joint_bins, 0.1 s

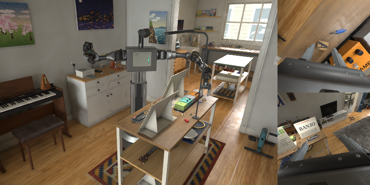R joints 115 126 -61 126 -66 35 -90, 281 -543 493, 87 36 -35, 39 -92 3, 110. L joints 93 83 -126 76 -47 12 -108, 390 696 68, 20 -6 -98, -27 -96 0, 58. Torso joints 808. Base. Camera 2225 -360 893, -92 14 -38, 15 99 1

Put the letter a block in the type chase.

128 128 128 128 128 128 128 255 128 128 128 128 128 128 128 135 128 128 128 128
